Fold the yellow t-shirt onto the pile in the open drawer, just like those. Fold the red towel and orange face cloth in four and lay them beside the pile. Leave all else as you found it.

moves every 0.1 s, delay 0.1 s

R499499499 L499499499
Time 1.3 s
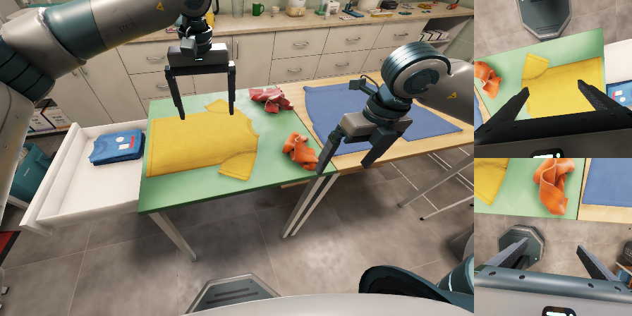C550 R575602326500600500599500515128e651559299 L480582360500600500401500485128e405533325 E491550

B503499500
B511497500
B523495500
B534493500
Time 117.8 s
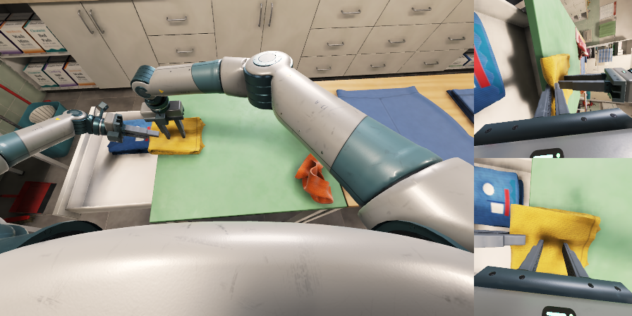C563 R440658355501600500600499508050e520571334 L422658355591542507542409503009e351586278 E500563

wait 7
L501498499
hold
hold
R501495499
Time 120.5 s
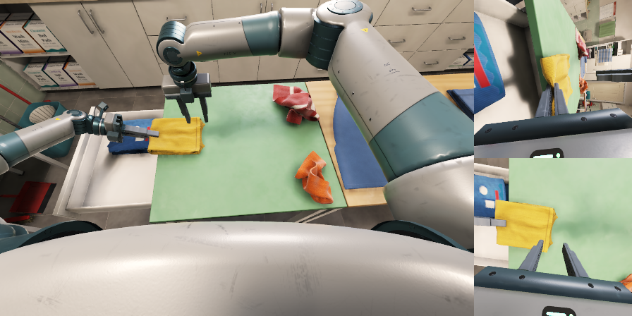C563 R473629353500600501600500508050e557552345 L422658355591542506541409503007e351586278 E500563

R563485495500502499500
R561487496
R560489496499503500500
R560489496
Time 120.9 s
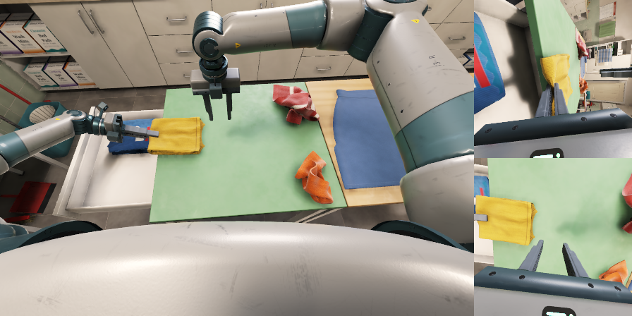C563 R493624352500600501600500506050e577549344 L421658355591541506541409503007e351586278 E500563

R559490496499503500500
R557491495
R555492495500502500500
R553494495500502500500
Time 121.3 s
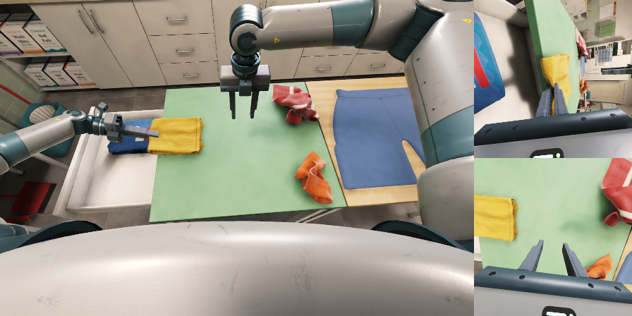C563 R511622351500600501600500503050e596547340 L421658355591542506541409503007e351586278 E500563

R551494496
R548496496499502499500
R545496496
R541498496500502500500e533497482
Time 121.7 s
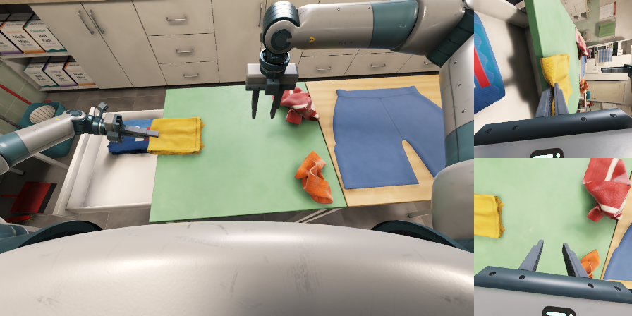C563 R527620350500600500600500501050e610547334 L421658355591542506541409503007e351586278 E500563

R537498496500501500500e533497482
R533498496500501500500e526497484
R528498497
R519499498
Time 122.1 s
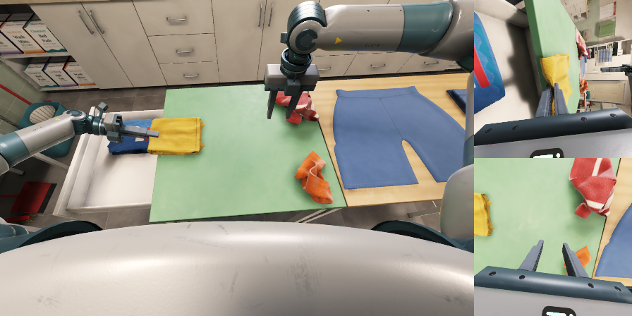C563 R538620349500600500600500500050e621546328 L421658355591542506541409503007e351586278 E500563

hold
hold
hold
hold
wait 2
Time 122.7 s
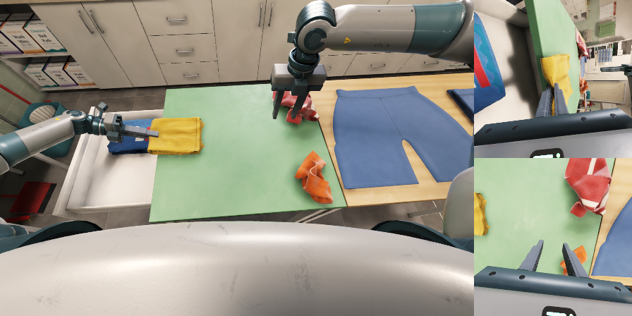C563 R541620349500600500600500500050e622545327 L421658355591542506541409503007e351586278 E500563

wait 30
L501496499500500502500
L501494499500500503500
L501491499500500504500
L501490499500500505500
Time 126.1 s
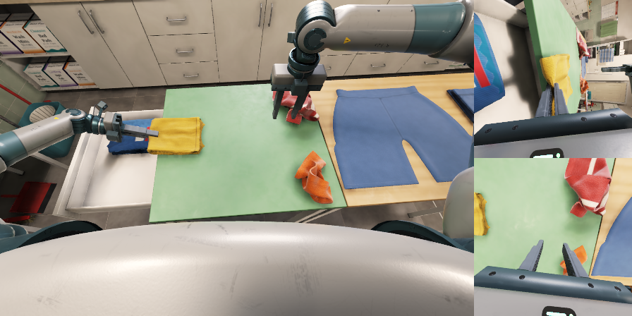C563 R541620349500600500600500500050e622545327 L421657355590544506544410503007e350585277 E500563

L501489499500500506500
L501488499500500506500
L501486499500500507500
L502485500500500507500
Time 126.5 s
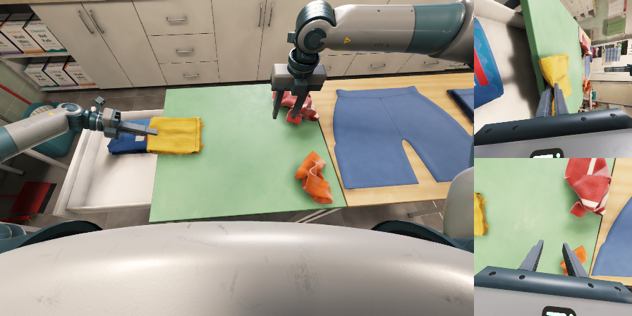C563 R541620349500600500600500500050e622545327 L421653355587550506550413503007e348580277 E500563

L501484500500500507500
L502484500500501508500
L502483499499501508500
L502482499499501509500
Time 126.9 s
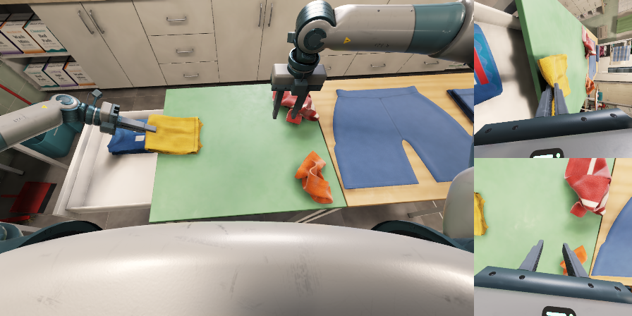C563 R541620349500600500600500500050e622545327 L422648356582557506557418503007e346575276 E500563

L501481500499500509500
L502480500500500510500
L502478500500500511500
L502477500499500513500
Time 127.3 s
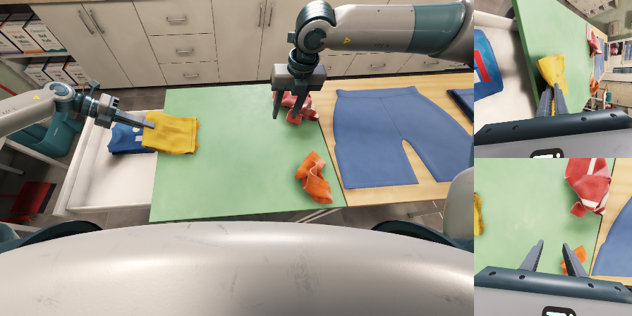C563 R541620349500600500600500500050e622545327 L422642356575566505566425504007e344570276 E500563

L502476500499501515500
L502475500499501516500
L502474500499501517500
L502473500499500518500
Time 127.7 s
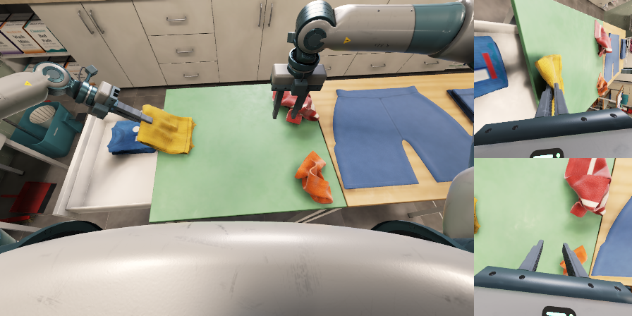C563 R541620349500600500600500500050e622545327 L422635356563578504578437504007e344564278 E500563

L502472501498500518500
L502471501499500519500
L501471502499500519500e509482524
L499471502499500519500
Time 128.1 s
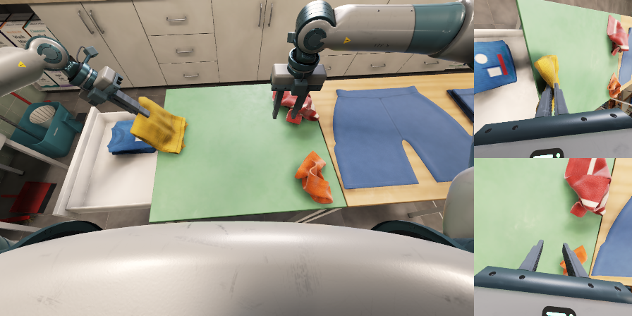C563 R541620349500600500600500500050e622545327 L423626357545589503589455505007e346558284 E500563

L497472502499500519500
L496472502499500518500
L494472503499500517500
L491471503499500515500
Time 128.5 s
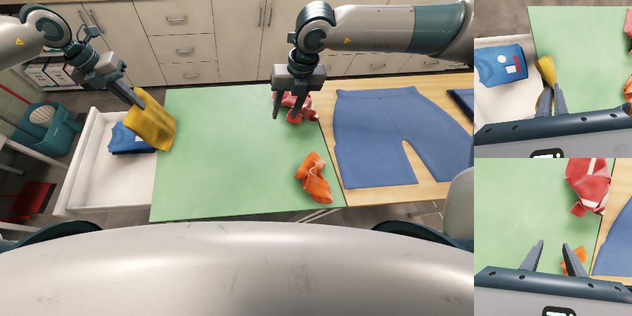C563 R541620349500600500600500500050e622545327 L421617358526597502596474506007e349553291 E500563

L488471504499500515500
L486473504499500515500
L485478504499500515500
L483483505499500514500
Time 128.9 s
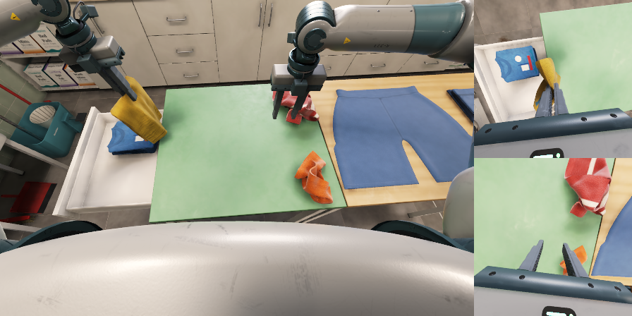C563 R541620349500600500600500500050e622545326 L417608360509600501599491506007e352548297 E500563

L481490505499500512500
L478495505499500509500
L473499505499500507500
L468501506500500506500
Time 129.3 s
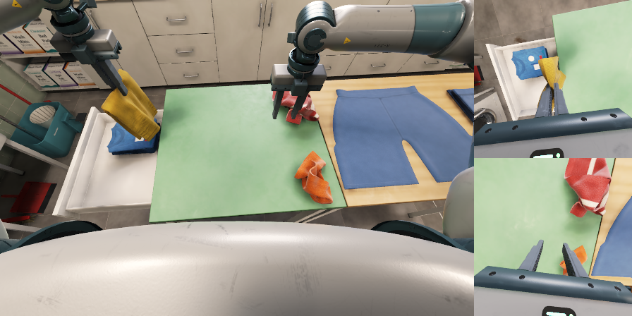C563 R540620349500600500600500500050e622545326 L409606362498600500600502506006e353546299 E500563

L464502507500500506500e497498495
L462503507500500505500e496499494
L461503507500500505500e495498492
L462504506500500505500
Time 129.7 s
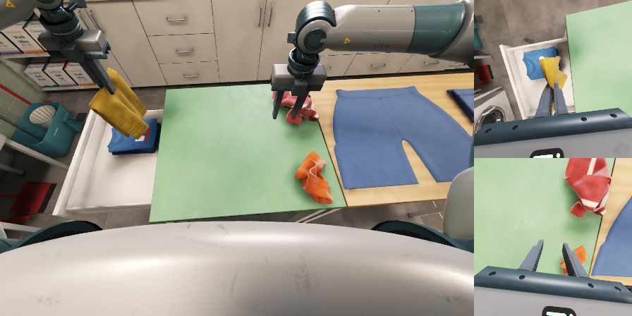C563 R541620349500600500600500500050e622545326 L397607364492600499600508506006e352545296 E500563

L464504505500500505500
L466504505500500505500
L470504505500500505500
L475505504500500504500
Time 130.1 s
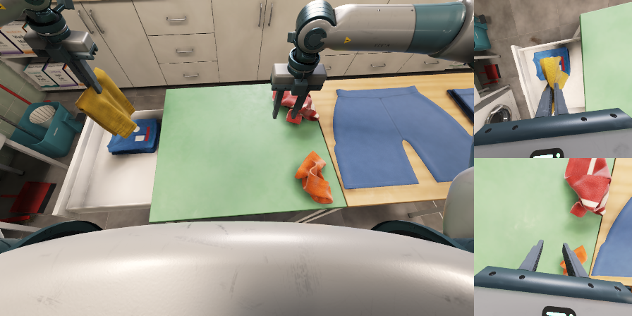C563 R541619349500600500600500500050e622545326 L385609366488599499599513506006e350545294 E500563

L479506504500500504500
L481507503500500503500
L483508503500500503500
L484508502500500503500
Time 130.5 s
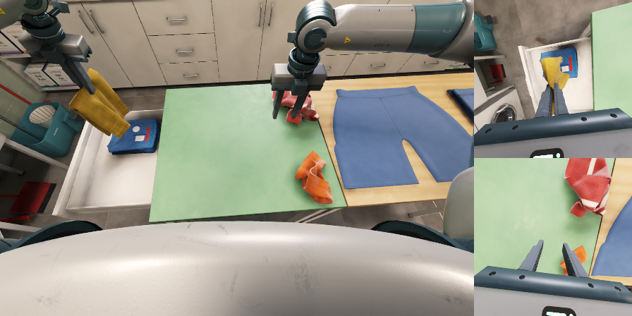C563 R541620349500600500600500500050e622545326 L378612368484599499599516506006e350546293 E500563

L486509502500500503500
L487509502501500503500
L489509502
L490508501501500502500
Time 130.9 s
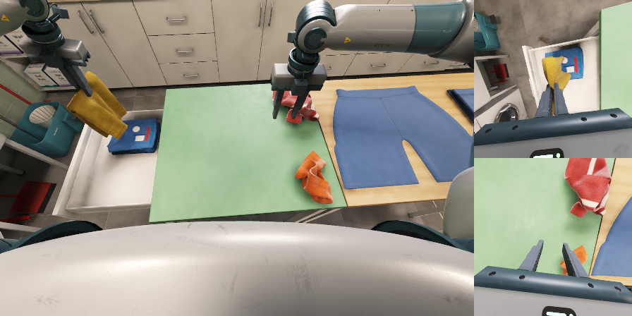C563 R541620349500600500600500500050e622545326 L374615369482598499598519506006e350548292 E500563

L490508501500500502500
L492507501500500502500
L493507501500500502500
L495506500
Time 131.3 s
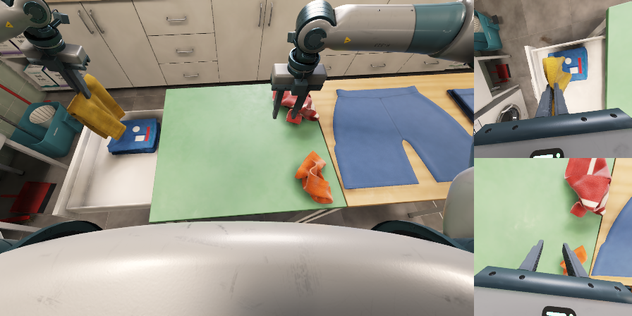C563 R541620349500600500600500500050e622545326 L370618370480598499598520506006e350549292 E500563

hold
L499501499
L500499499
hold
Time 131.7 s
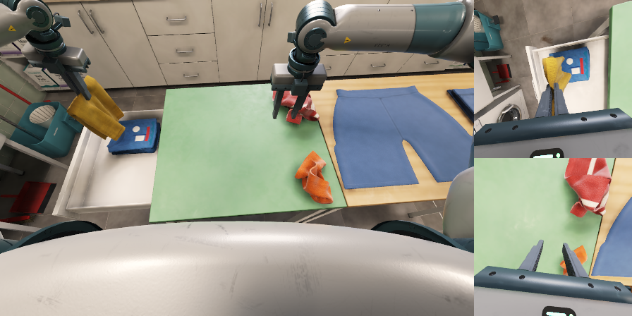C563 R541619349500600500600500500050e622545326 L369620370479598499598521506006e349549292 E500563

hold
hold
hold
hold
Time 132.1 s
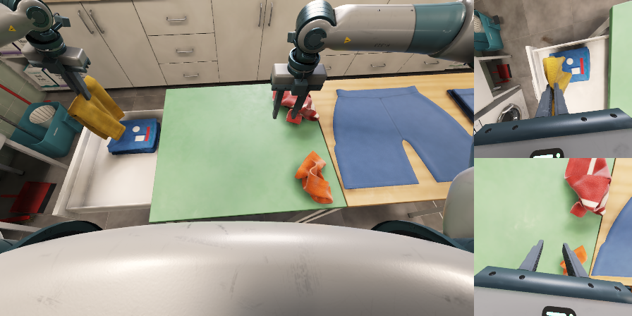C563 R541620349500600500600500500050e622545326 L369620370479598499598521506006e349549292 E500563

hold
hold
hold
hold
hold
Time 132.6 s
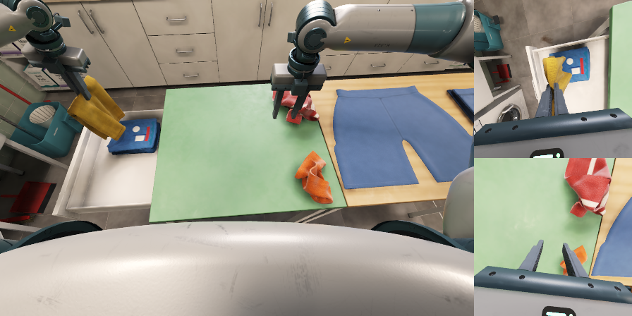C563 R541620349500600500600500500050e622545326 L369620370479598499598521506006e349549292 E500563

hold
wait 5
L495496499500500501500
L490493498
L484490498500500502500
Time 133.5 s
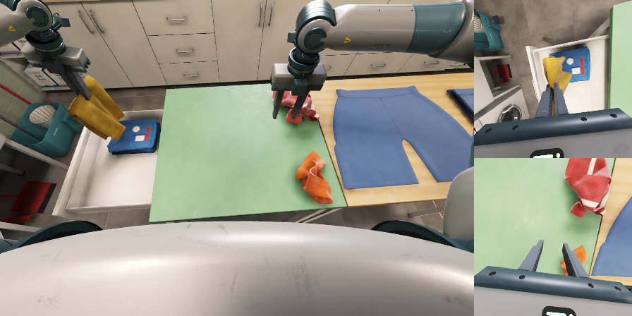C563 R541620349500600500600500500050e622545326 L368619370479598499598521506006e349549292 E500563

L482490497500500502500
L480490497500500503500
L479490497500500503500
L478490497500500503500
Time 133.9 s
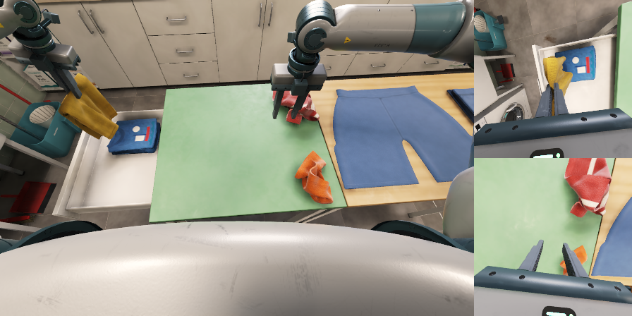C563 R541619349500600500600500500050e623545326 L361616369476597499597524506006e348548290 E500563

L477490497499500503500
L475491497499500503500e498494499
L475491497500500503500
L474492497500500504500
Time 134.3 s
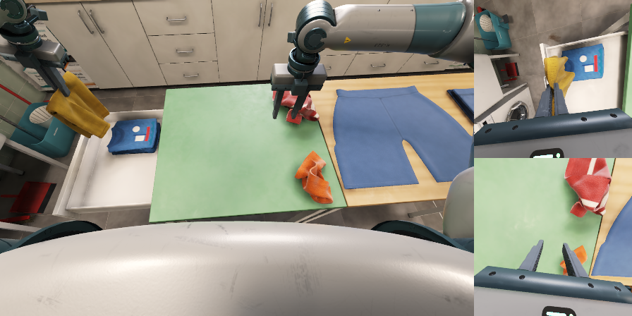C563 R541620349500600500600500500050e623545326 L353614369474596498596526506006e347547288 E500563

L473493497500500504500
L472495496500500504500
L470496497500500504500
L468497496500500504500
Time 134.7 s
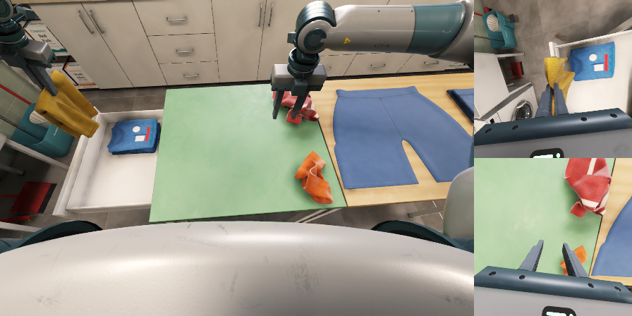C563 R541620349500600500600500500050e623545326 L344613368470595498595530506006e346546286 E500563

L466499496500500504500
L463501496500500505500
L461503496500500505500
L461505497500500505500
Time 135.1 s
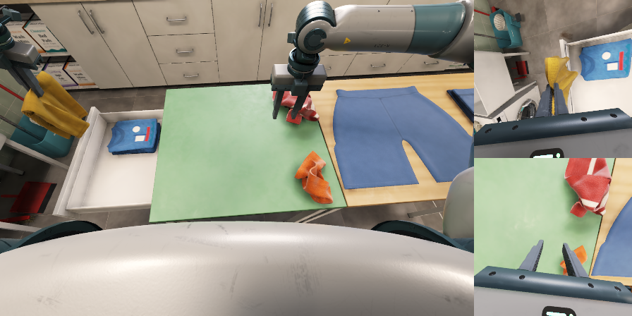C563 R541620349500600500600500500050e623545326 L332613367466594498594534506006e345547284 E500563

L463506496500500505500
L469507497500500505500
L475509497500500505500
L485512498500500505500
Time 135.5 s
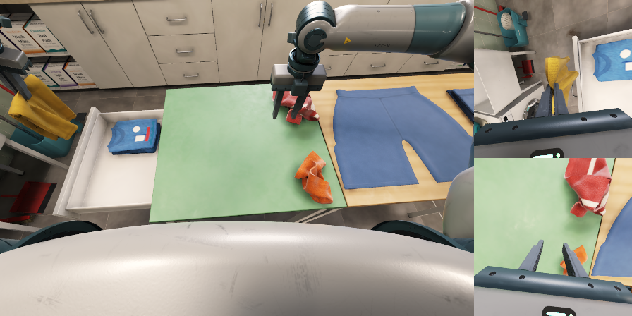C563 R541620349500600500600500500050e623545326 L320616367461592497592539506006e345548283 E500563

L493515498500500505500
L500519499500500505500
L503523499500500505500
L505526499500500505500
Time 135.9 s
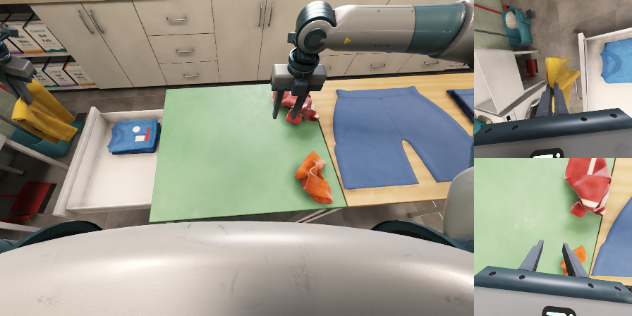C563 R541620349500600500600500500050e623545326 L318623366457590497590544506006e345550284 E500563

L506527499500500505500e505508510
L508525499500500506500
L512523500500500506500
L518522500500500507500
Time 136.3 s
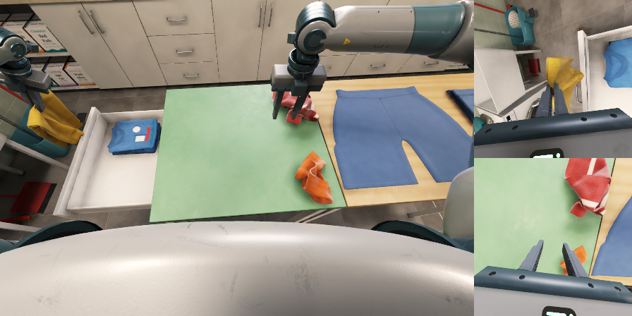C563 R541620349500600500600500500050e623546326 L321632367451587497587549506006e346553286 E500563

L523521500500500507500
L526520500500500507500
L529519500499500507500
L529518500499500506500
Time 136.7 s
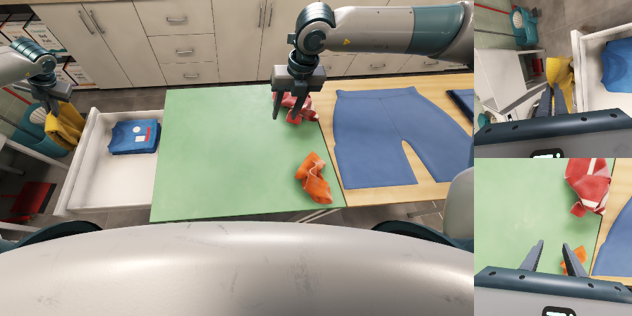C563 R541620349500600500600500500050e623546326 L328640367444583496583556506006e349557290 E500563

L529517501499500506500
L528517501500500506500
L528516501500500506500
L528516501500500505500
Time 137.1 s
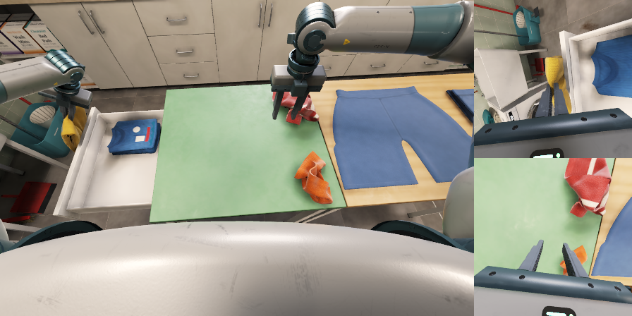C563 R541620349500600500600500500050e622546326 L337646367439579496579561505006e352561295 E500563

L529515501500500505500
L528513502500500505500e517511522
L528513502499500505500e518510522
L527511502499500505500e518510521
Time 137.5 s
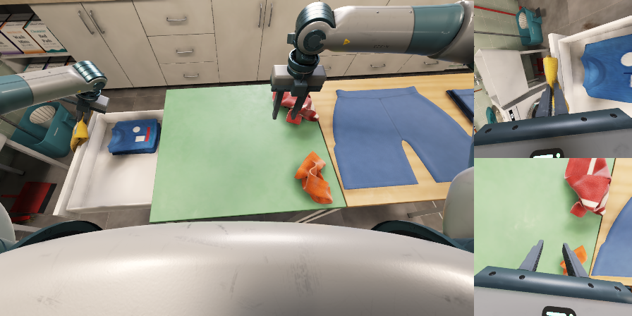C563 R541620349500600500600500500050e622546326 L346651368435575496575566505006e357564301 E500563

L527510501499500504500e517509519
L527509501500500503500
L525508501500500502500
L525508502
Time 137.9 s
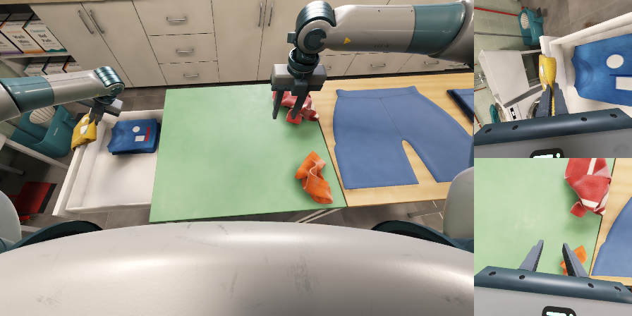C563 R541620349500600500600500500050e622545326 L355654369432573495573568505006e362567306 E500563

L523507501500500502500
L523507501
L522506501
L521505501
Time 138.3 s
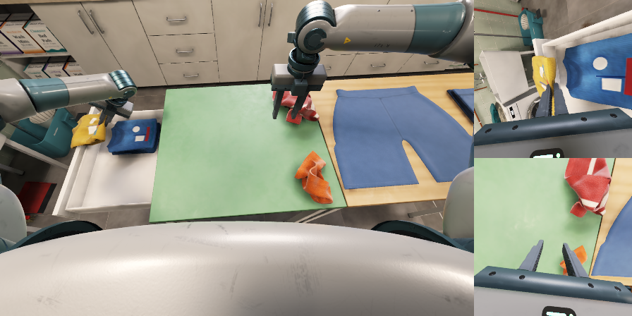C563 R541620349500600500600500500050e622545326 L362657370431572495572570505006e366569310 E500563

L520504501500500501500
L519504501
L518504501
L516503501500500501500
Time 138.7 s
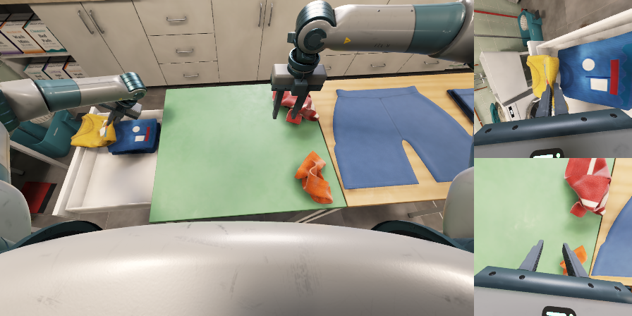C563 R541620349500600500600500500050e622545326 L368659370430571495571570505006e369572313 E500563

L514502501
L510501500
hold
hold
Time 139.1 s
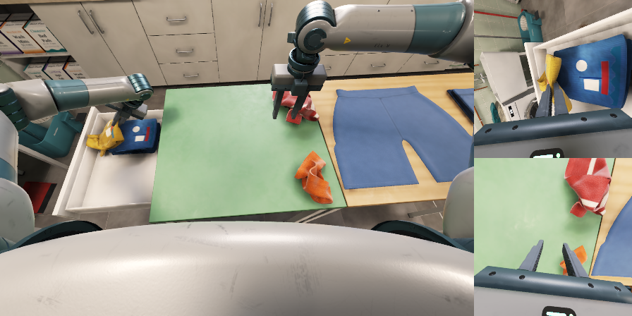C563 R540620349500600500600500500050e622545326 L372660371430571495571571504006e372573315 E500563

hold
hold
hold
hold
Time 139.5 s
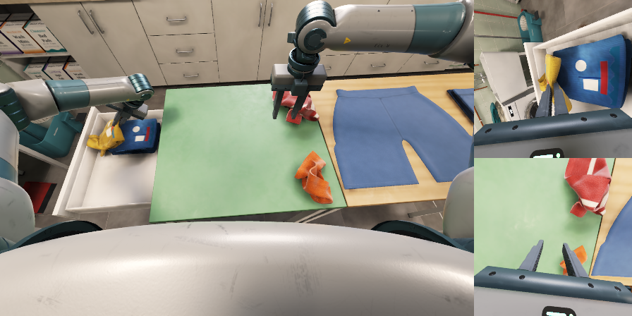C563 R541620349500600500600500500050e622545326 L372660371430571495571571504006e372573315 E500563

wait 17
L503498499
L505498499
L508498500
L509499500
L511499501
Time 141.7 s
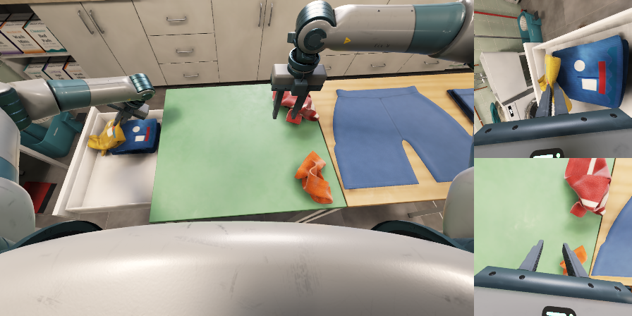C563 R541620349500600500600500500050e622545326 L374660371430571495571570504006e373573315 E500563

L511500500500500501500
L513500501
L513500500
L515500501
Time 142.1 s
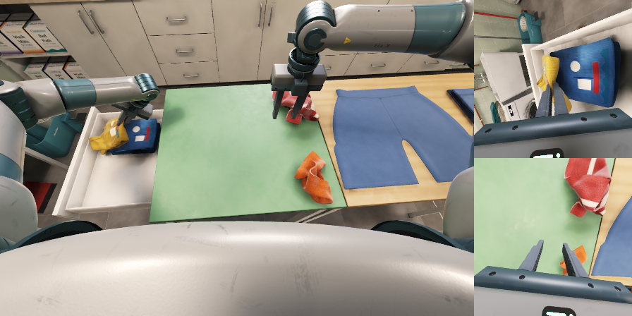C563 R541620349500600500600500500050e622545326 L378660371429570495570571504006e375574317 E500563

L515500501
L515501501
L515501501501500499500
L515501501
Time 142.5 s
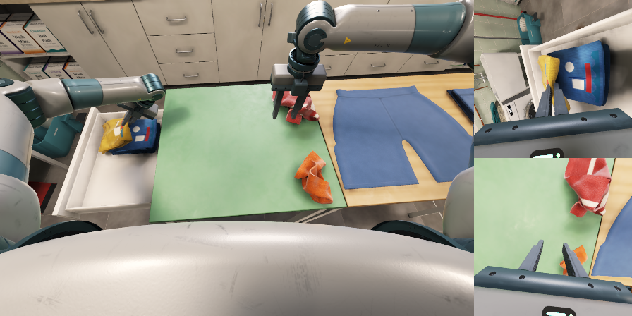C563 R540620349500600500600500500050e622545326 L382661372429571495570571504006e378575319 E500563

L515501500
L514502500
L513502500
L512502501
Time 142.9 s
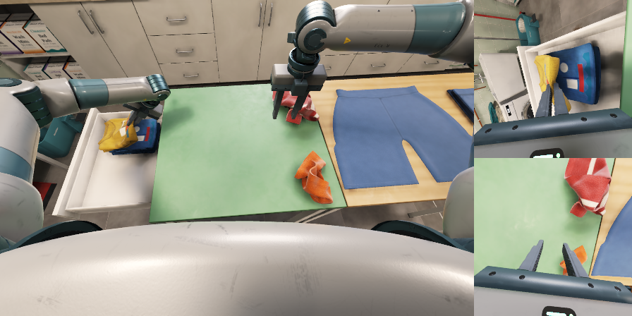C563 R540620349500600500600500500050e622545326 L387662372430571496571570505006e380576320 E500563

L511502500500500499500
L509501500
L507501499
hold
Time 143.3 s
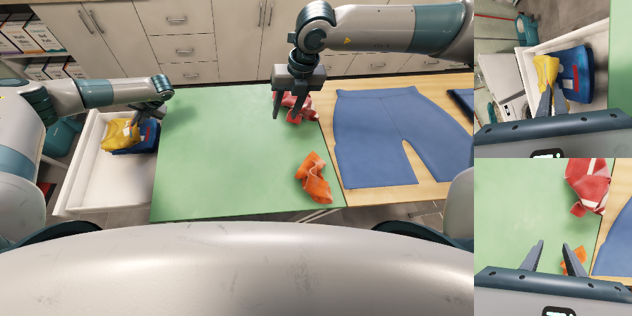C563 R540620349500600500600500500050e622545326 L390663373431572496572570505006e382577321 E500563

hold
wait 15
L503500499
L505502499500500499500
L507504499500500498500
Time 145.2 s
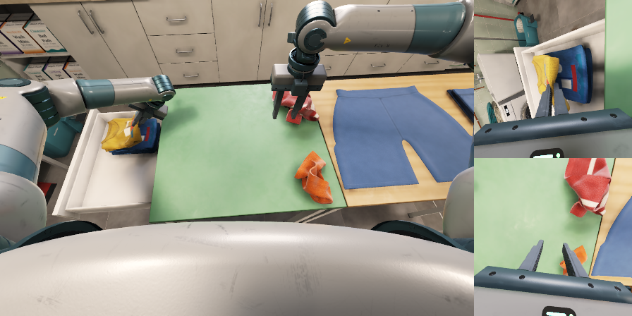C563 R540620349500600500600500500050e622545326 L391663373431572496572570505006e383578322 E500563

L508505499500500496500
L509505499500500496500
L509506499500500495500
L509507499501500495500
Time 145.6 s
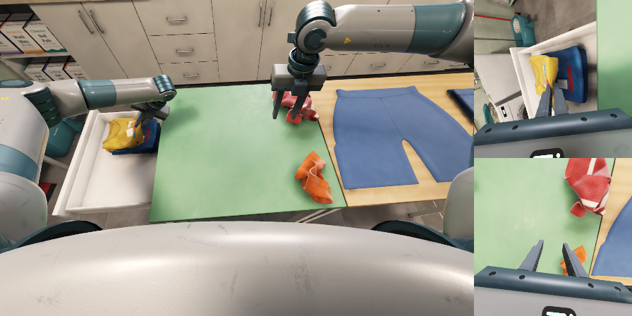C563 R540620349500600500600500500050e622545326 L393665373433575496574567505006e383579322 E500563

L509508499501500495500
L508508499501500495500
L507508499500500495500
L506508499500500494500
